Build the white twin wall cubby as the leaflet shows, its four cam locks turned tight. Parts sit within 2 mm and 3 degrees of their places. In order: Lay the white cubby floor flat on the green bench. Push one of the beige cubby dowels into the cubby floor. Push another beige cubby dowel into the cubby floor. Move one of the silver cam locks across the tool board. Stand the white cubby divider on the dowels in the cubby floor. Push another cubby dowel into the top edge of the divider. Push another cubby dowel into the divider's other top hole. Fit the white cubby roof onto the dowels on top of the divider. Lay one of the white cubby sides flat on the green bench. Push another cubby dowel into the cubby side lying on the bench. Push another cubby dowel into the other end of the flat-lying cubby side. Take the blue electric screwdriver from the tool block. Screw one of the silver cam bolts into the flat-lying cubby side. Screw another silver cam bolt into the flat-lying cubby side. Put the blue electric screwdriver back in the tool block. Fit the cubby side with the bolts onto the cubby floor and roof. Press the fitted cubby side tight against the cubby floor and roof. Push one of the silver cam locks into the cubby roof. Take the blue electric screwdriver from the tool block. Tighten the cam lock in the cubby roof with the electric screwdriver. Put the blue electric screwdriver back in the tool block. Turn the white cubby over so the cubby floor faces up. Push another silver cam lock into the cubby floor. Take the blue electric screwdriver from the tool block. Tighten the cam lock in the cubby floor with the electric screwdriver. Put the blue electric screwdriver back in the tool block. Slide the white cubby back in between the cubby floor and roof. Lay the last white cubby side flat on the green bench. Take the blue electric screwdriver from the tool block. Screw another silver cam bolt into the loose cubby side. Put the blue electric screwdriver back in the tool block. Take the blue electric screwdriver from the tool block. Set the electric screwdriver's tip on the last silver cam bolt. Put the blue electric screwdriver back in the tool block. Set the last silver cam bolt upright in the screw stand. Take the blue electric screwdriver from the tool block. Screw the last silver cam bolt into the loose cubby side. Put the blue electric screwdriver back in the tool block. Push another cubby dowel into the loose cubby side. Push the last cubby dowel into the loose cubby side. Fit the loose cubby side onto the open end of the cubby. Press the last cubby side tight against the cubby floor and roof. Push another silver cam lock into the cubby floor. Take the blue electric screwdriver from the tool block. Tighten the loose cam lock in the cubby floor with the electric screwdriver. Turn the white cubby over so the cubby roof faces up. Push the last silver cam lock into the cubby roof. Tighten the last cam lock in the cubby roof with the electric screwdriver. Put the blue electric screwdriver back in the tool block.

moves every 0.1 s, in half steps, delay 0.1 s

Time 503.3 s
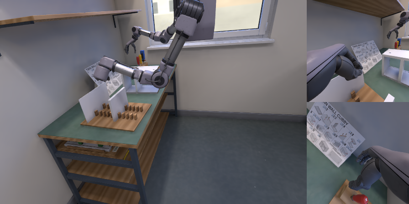C528 R430584680500600500400500503065t515507624i524587626m505587626r486587622l464586609e517549629 L411589510511575565569542440000t514462623i520452625m505450624r489449622l463412609e501579455

B485566523
Li500497500 B486562522
Li500497500 B487558521
Li500497500 B489551518
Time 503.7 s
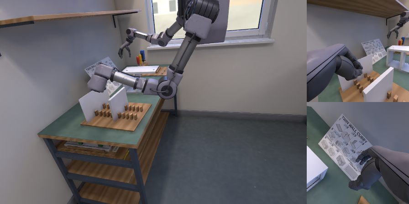C528 R422584642500600500400500496065t515507624i524587626m505587626r486587622l464586609e512549599 L415589471507575566572542445000t514462623i520452625m505450624r489449622l463412609e508579424

Li500497500 B490545516
Li500498500 B492536513
Li500498500 B494528510
B497519506
